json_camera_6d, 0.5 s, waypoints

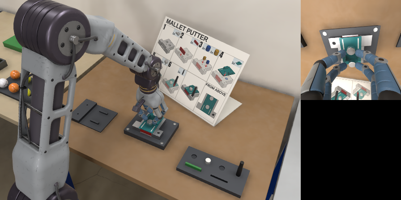R 7 58 1082, 9 65 75, -85 -34 40, 21, tips 19 -18 147, 18 18 146, -18 18 147, -18 -18 146. Base. Camera 842, -1 -74 -67
{"arm": {"position": [0.007, 0.058, 1.082], "rotation": [-0.519, 0.675, -0.524, -0.850, -0.344, 0.399], "gripper": 0.021, "thumb": [0.019, -0.018, 0.147], "index": [0.018, 0.018, 0.146], "middle": [-0.018, 0.018, 0.147], "ring": [-0.018, -0.018, 0.146]}, "base": [0.000, 0.000, 0.000]}

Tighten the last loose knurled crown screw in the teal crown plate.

{"arm": {"position": [-0.008, 0.058, 1.083], "rotation": [0.402, 0.705, -0.584, -0.915, 0.279, -0.292], "gripper": 0.021, "thumb": [0.019, -0.018, 0.146], "index": [0.018, 0.018, 0.147], "middle": [-0.018, 0.018, 0.147], "ring": [-0.018, -0.018, 0.146]}, "base": [0.000, 0.000, 0.000]}
